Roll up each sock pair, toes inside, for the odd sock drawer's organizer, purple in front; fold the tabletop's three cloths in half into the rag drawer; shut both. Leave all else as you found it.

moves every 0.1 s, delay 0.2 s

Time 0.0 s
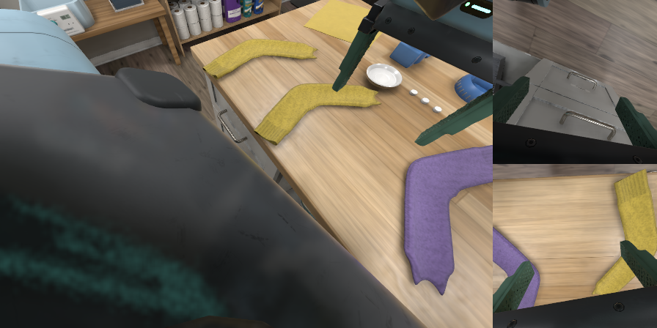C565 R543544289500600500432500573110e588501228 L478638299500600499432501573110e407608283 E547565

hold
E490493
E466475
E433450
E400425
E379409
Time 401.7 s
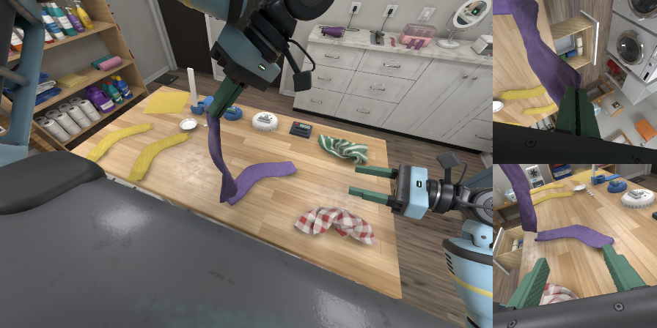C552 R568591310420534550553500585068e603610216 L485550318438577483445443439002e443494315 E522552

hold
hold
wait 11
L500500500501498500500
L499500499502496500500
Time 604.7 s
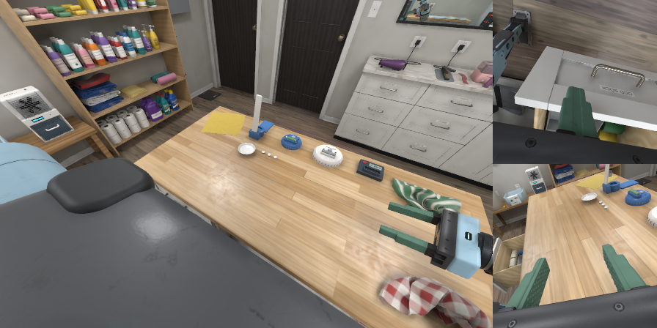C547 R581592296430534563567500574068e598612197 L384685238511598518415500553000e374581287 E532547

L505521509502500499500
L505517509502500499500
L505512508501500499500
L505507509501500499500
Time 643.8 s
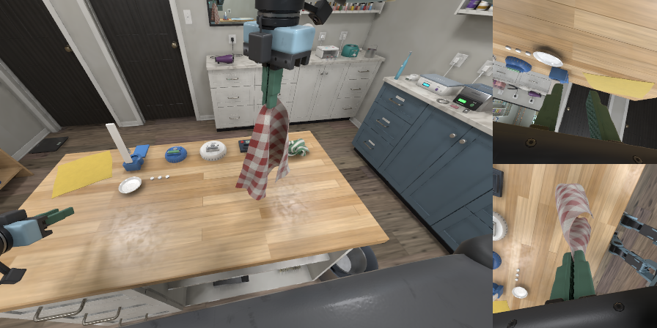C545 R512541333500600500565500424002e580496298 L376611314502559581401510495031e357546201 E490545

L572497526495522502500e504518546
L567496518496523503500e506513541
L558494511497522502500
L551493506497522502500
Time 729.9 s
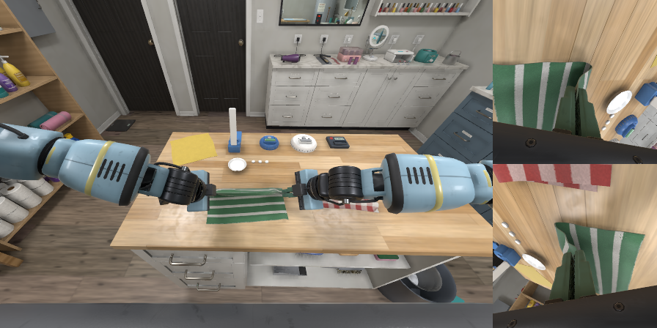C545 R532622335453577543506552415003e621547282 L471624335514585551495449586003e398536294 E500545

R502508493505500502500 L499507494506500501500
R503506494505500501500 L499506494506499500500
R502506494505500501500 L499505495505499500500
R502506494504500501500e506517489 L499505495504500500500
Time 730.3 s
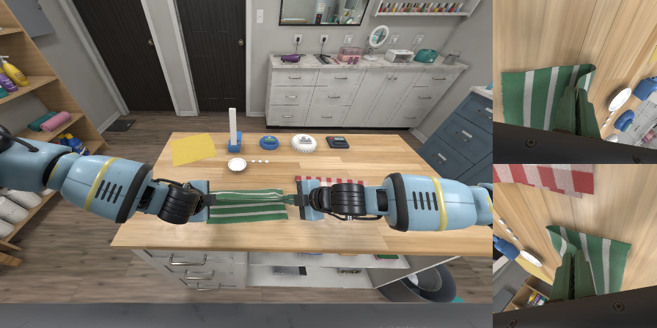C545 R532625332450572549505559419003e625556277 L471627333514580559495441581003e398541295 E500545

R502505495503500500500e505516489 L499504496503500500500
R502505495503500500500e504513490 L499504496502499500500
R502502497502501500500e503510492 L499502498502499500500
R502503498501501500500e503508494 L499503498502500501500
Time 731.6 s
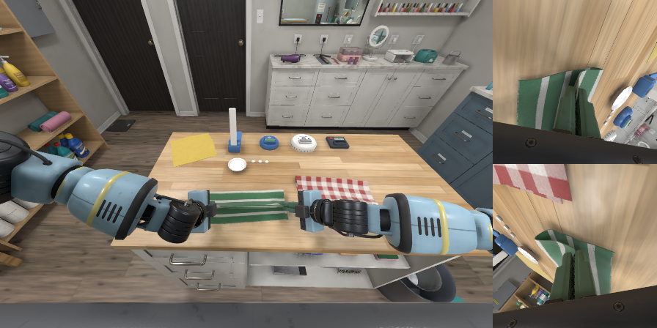C545 R533628328449567553505565424003e628567270 L471630329513575565495435576003e398547295 E500545

R500497498e502505494 L499498497
R500498497501500500510e502506495 L500499497501500500511
R500498497e502505495 L500498497
R501499497500500500506e502504495 L500499497500500500506
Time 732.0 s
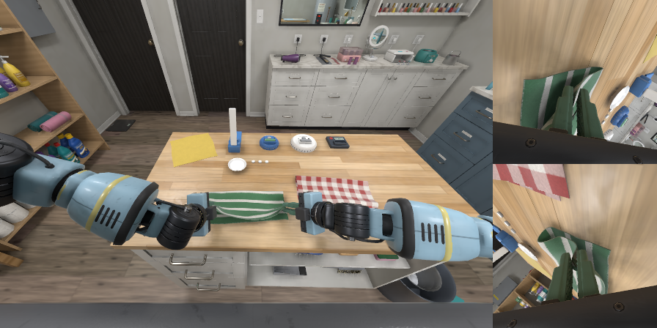C545 R532627327448566555506567426018e628570268 L471630328512573567494433574018e398548295 E500545

R502496498e502501495 L499497497500499500500
R504497496499499500500e504501494 L497498495
R506495496498499500500e505498494 L495495494498500500500
R507495494497500500500e506496493 L493494493497500500500e489498494
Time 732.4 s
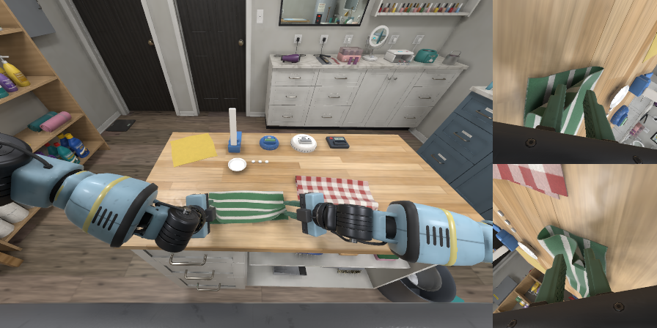C545 R533627326448566555506567426024e629571266 L471629326512573567494433574024e398548295 E500545

R508493495498500500500e506494492 L492493493498499500500
R507494494497499499503e506495493 L491495492497499500503
R508493495496499499500e506493495 L491493494496499499500
R508491496495500498500e505491497 L490491495494499499500
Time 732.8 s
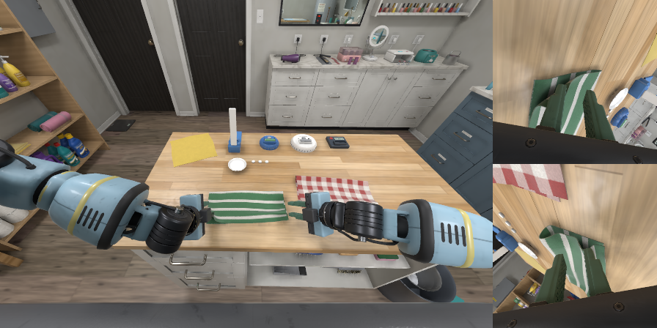C545 R536624323448568552507564423025e632569263 L468627323511576564493436577025e394547293 E500545

R508485499492500497500 L488486499491498499500
R508480502489500495500 L487481502488498499500
R508478504486500494500 L486479503486498498500
R507476504485499494503 L486477504486498498503
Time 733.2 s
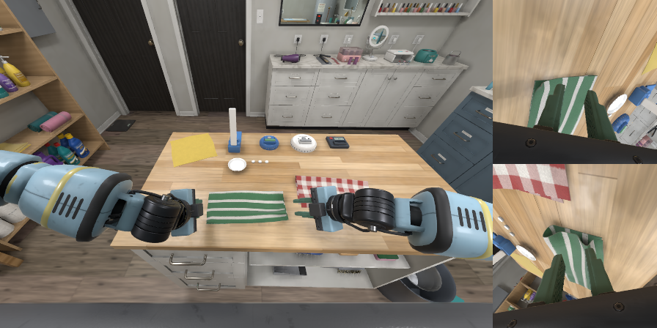C545 R540618322452576543510553416027e634563263 L462620322511584554490447584027e387538288 E500545

R507476503485499493500 L486477504485497498500
R507477503486500494500 L487477504485497498500
R506481502489500495500 L490482503488498498500
R504488501492500496500 L493488502492499499500
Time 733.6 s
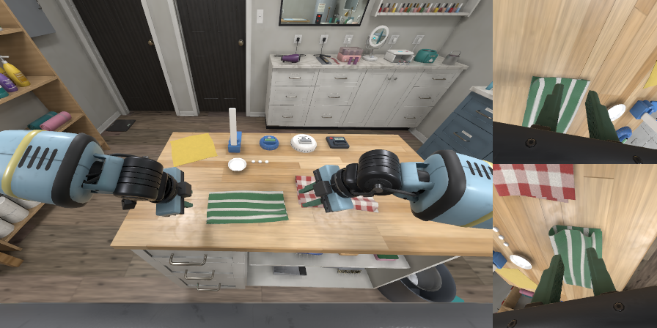C545 R544608324459588525515533407030e631555270 L456610324512593535485467593030e382528281 E500545

R502493501 L496493501
L499497500499500500500
hold
hold
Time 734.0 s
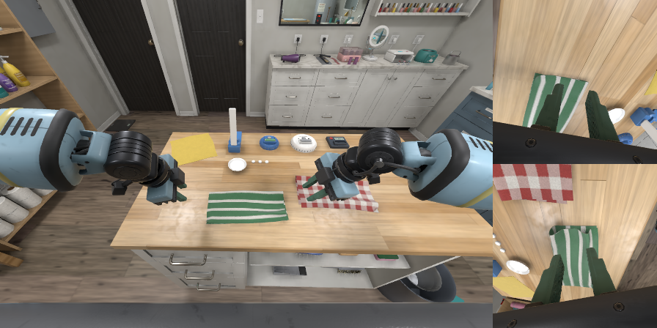C545 R545604324462591518516526405030e630553272 L454607324513595528484474595030e381526280 E500545

E502500
E518500
E541500
E559500
E556500
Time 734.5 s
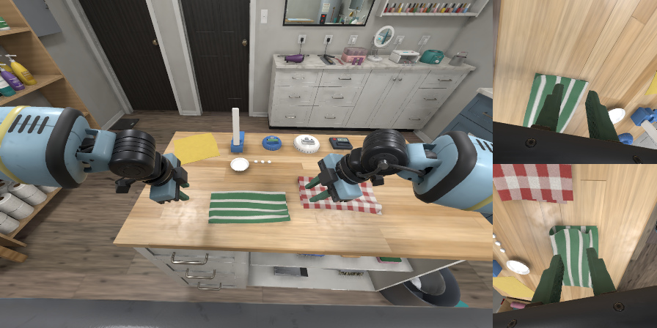C545 R551604321464591521510526404030e632553263 L460607327515595527490474596030e384526287 E504545

hold
hold
hold
hold
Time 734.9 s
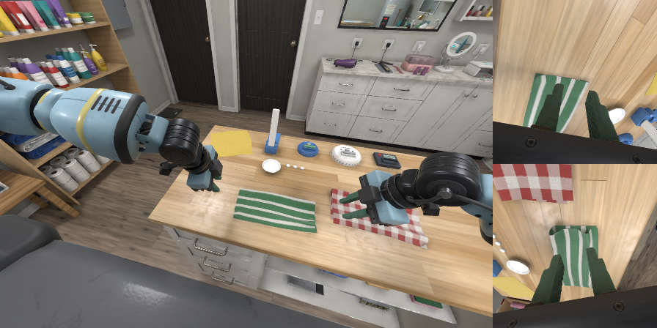C545 R567604310468591527492526404030e636553238 L480607333520595524508474596030e397526308 E515545

hold
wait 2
L500501504500502501503e504496501
Re500497501 L499502509501504503508
R500500500 L499502515503507506500
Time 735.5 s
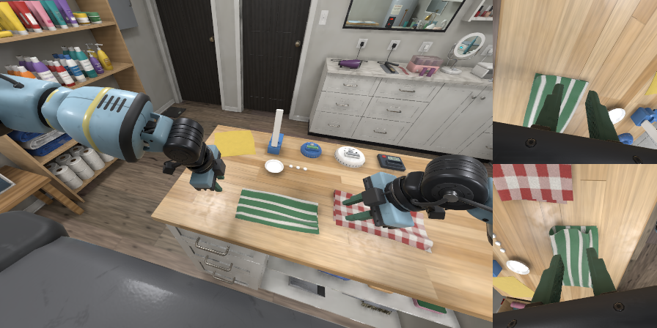C545 R568604309468591527491526404030e636553237 L480607334520595524510474596033e398525309 E515545

L499503520504510507507
L498505524504513509500
L498504526504513509506
L499504527505514510500
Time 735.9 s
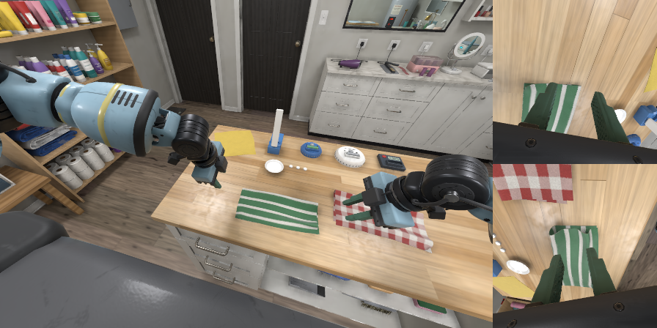C545 R568604309468591527491526404030e636552237 L479608342513596526527471592045e403524311 E515545

L498504527505514510507
L498504527505513509500
L498504527505513509506
L498504527505513509500
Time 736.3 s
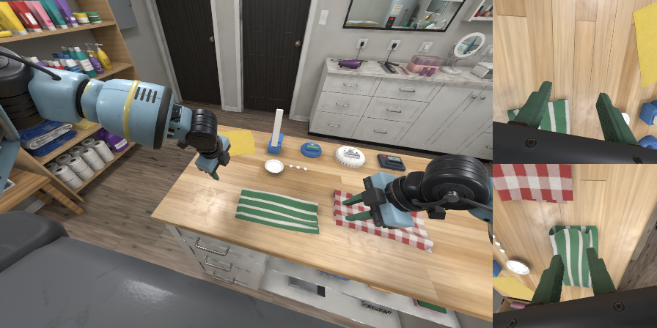C545 R568604309468591527491526404030e636552237 L479610352506595530547471583058e408524313 E515545

L499504527505514510506e512509506
L499504527505514510500
L499504527505513509507
L499504527505513509500e511509505
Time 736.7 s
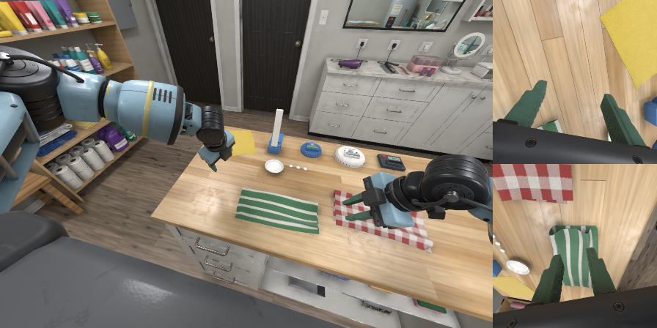C545 R568604309468591527491526404030e636552237 L478612366499593537569474567070e415528316 E515545

L499505528505514509505e509513505
L500507530505513509500e512513505
L502509532506513509505e517511505
L505512535505513509500
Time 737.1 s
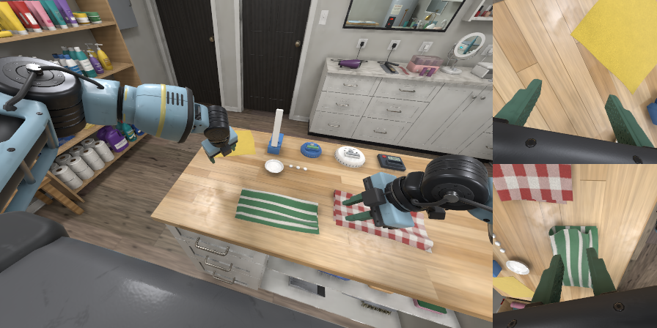C545 R568604309468591527491526404030e636552237 L478614378495590544584480550082e420532318 E515545

L507515538505513509504
L508517539505513509500
L507516539505513509503
L507516536505512508500
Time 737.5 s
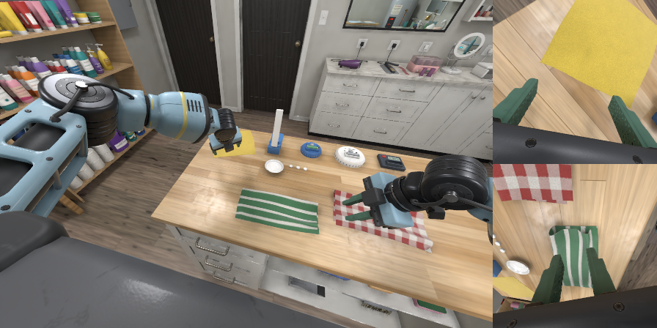C545 R568604309468591527491526404030e636552237 L480620392493586550593488534091e428537320 E515545

L506515532504511507500
L505514524503508505500
L503512516503504503500
L501511509
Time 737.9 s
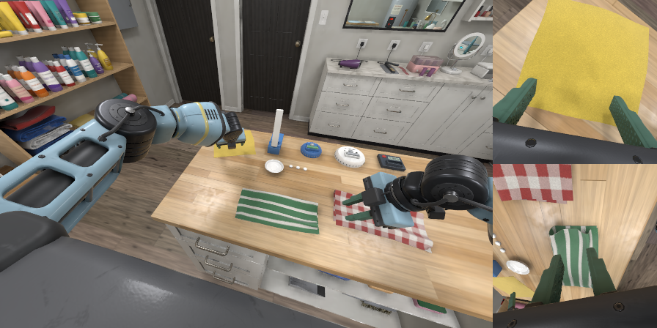C545 R568604309468591527491526404030e636552237 L483627407492582556599499516094e441549321 E515545

L500510505
L500510504
L500509503
L500507502
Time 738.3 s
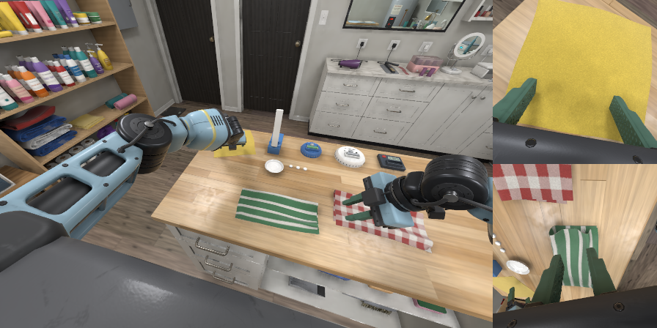C545 R568604309468591527491526404030e636552237 L483632411492581558599500514094e448557320 E515545

L500504502
hold
hold
hold
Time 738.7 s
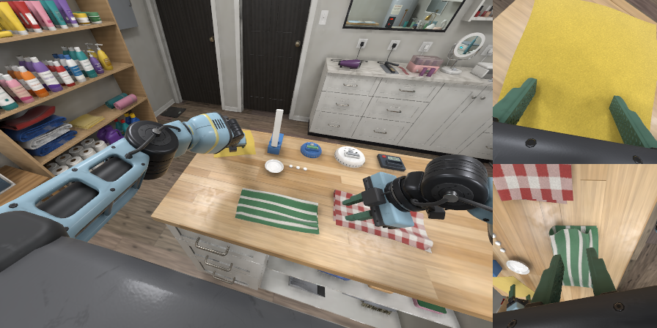C545 R568604309468591527491526404030e636552237 L483634411492581558599500514094e449559319 E515545

L500501499
L500502499
L500503499
L500503499
hold
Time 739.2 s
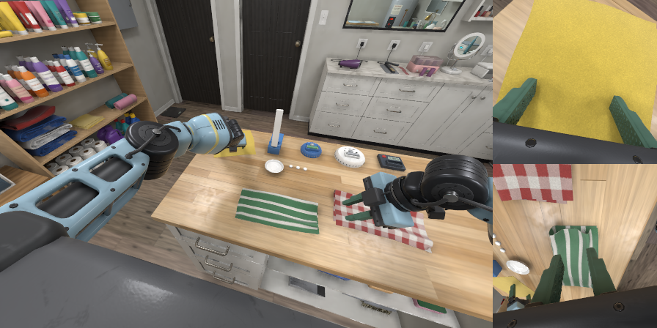C545 R568604309468591527491526404030e636552237 L483635411492581558599500514094e449559319 E515545

hold
L499503496499501500500
L498503493
L496503489498502499500
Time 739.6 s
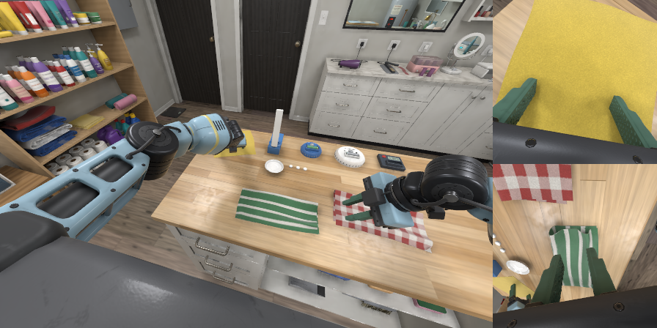C545 R568604309468591527491526404030e636552237 L483635411492581559599500514093e449560319 E515545

L494503485497503499500
L492503480496503500500
L491503475496503500500
L490503472495504499500e468490501
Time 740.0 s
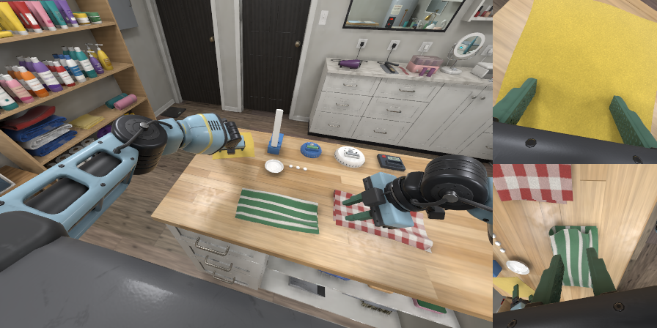C545 R568604309468591527491526404030e636552237 L481635406494582557599500510093e440554321 E515545

L489503472495505499500e468493499
L489503472495505500500
L490503471495505500500
L490503470495504500500
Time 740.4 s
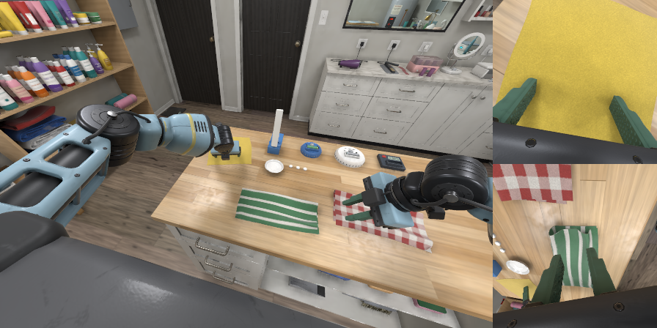C545 R568604309468591527491526404030e636552237 L477635395498585553600500504093e427550321 E515545

L489503471495504500500
L489503471495505500500
L489503471495505500500
L490504471495505500500e481493495
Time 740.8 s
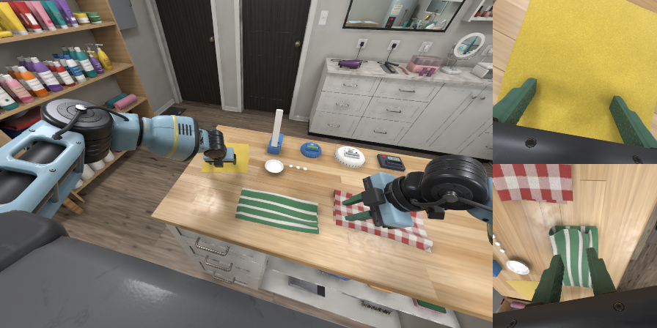C545 R568604309468591527491526404030e636552237 L474635384501588548600500498094e419547319 E515545

L490504471495505501500
L489504470495505501500e478500492
L488504470495505500500e475506490
L488504470495505501500e478504491
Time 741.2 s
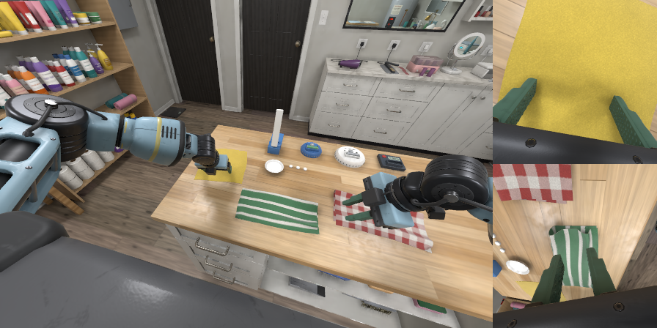C545 R568604309468591527491526404030e636552237 L469635370504591542599500489094e407544316 E515545

L490504470495504501500
L490504470495504501500
L489504470495504501500
L489504470495504501500
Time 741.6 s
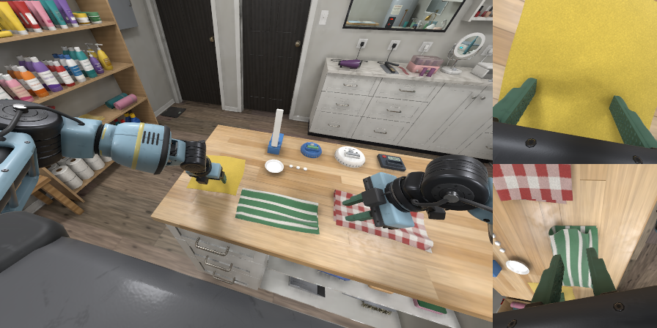C545 R568604309468591527491526404030e636552237 L465635358507593536598500483094e399544312 E515545

L490504470495503501500
L491504470495503501500
L491504469495503501500
L490505469495502501500e485507489
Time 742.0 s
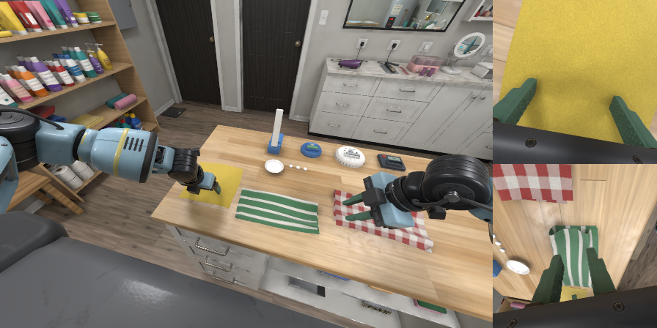C545 R568604309468591527491526404030e636552237 L461635346507595531597500477094e392544308 E515545

L490505470495501501500e486508490
L490505470495501501500
L491505469495501502500
L491505470495500501500
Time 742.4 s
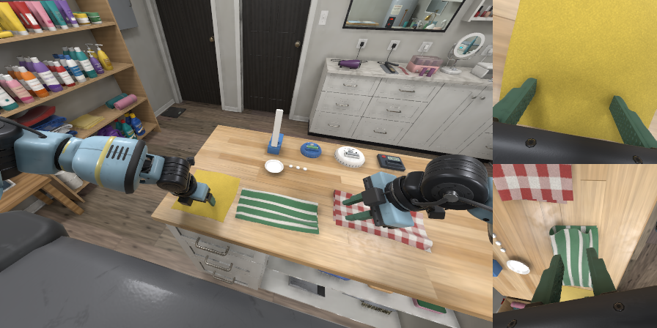C545 R568604309468591527491526404030e636553237 L458635334507596525597500474094e386546304 E515545

L491505471495500501500
L492505475496500501500
L494505480496500501500
L495505485
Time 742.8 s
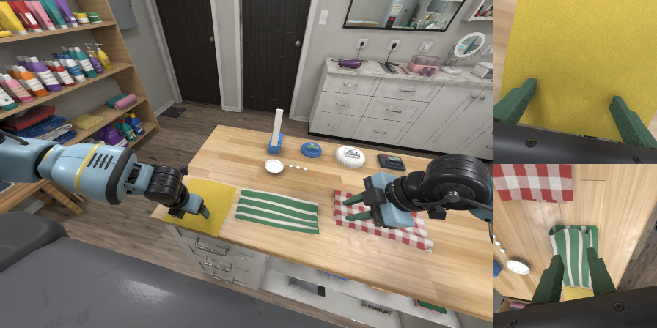C545 R568604309468591527491526404030e636552237 L454635322506598520596500473094e382546300 E515545

L496505489
hold
hold
hold
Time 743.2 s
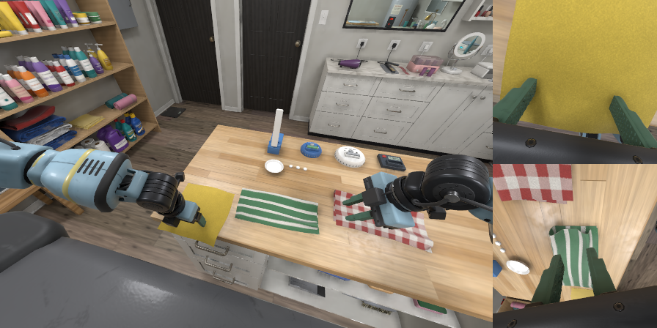C545 R568604309468591527491526404030e636552237 L453635317505598518596500473093e381547299 E515545

hold
hold
E503501
E517506
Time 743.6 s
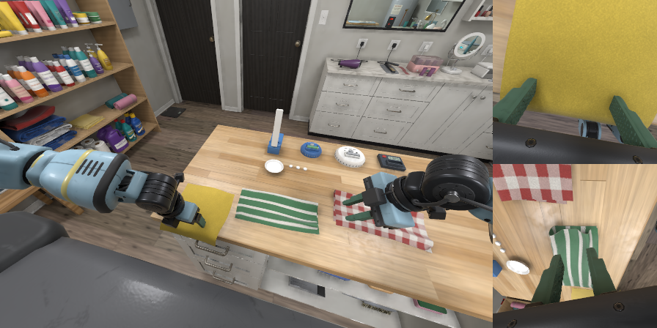C545 R568604309468591527491526404030e636552237 L453635317505598518596500473093e381547299 E515545

E538515
E553520
E548519
hold
